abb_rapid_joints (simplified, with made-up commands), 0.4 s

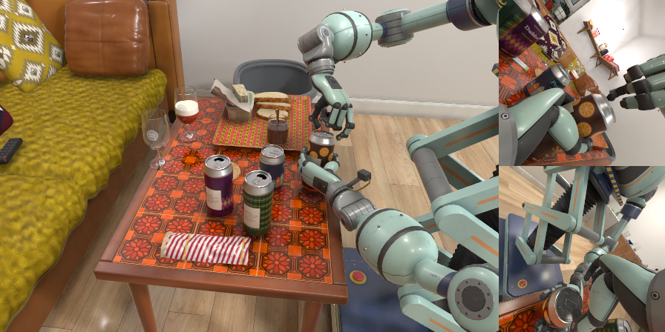R joints 42 52 -51 111 102 -79 -89, 403 -156 165, 16 22 -96, -65 76 7, 38, tips 15 11 113, 15 83 115, 6 44 74, -10 40 66. L joints 24 15 -74 82 42 14 76, 408 -186 88, -15 -99 0, -99 15 1, 34, tips 16 -21 124, 21 -76 125, 4 -65 125, -12 -72 121. Torso joints 175. Camera 508 632 641, 8 -80 -60, -99 -11 1
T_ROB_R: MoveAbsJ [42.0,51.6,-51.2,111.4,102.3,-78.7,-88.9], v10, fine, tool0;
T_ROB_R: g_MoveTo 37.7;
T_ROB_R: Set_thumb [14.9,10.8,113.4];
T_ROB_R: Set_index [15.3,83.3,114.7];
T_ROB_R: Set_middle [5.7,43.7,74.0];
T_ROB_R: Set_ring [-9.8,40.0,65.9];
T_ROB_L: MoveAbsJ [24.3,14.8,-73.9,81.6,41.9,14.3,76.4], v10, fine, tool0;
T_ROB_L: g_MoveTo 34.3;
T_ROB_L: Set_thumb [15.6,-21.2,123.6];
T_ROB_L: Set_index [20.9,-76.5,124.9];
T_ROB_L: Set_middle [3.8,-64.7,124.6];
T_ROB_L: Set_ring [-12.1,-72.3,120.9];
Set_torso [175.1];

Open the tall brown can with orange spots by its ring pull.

T_ROB_R: MoveAbsJ [41.7,50.8,-51.6,110.0,101.7,-78.5,-89.9], v30, fine, tool0;
T_ROB_R: g_MoveTo 37.5;
T_ROB_R: Set_thumb [14.8,10.9,113.4];
T_ROB_R: Set_index [15.3,83.2,114.8];
T_ROB_R: Set_ring [-9.7,39.8,66.6];
T_ROB_L: MoveAbsJ [24.3,14.8,-73.8,81.8,41.9,14.1,76.4], v10, fine, tool0;
T_ROB_L: g_MoveTo 19.1;
T_ROB_L: Set_thumb [15.9,-35.2,121.5];
T_ROB_L: Set_index [20.7,-69.4,123.9];
T_ROB_L: Set_middle [4.1,-59.5,122.7];
T_ROB_L: Set_ring [-12.1,-71.0,120.8];
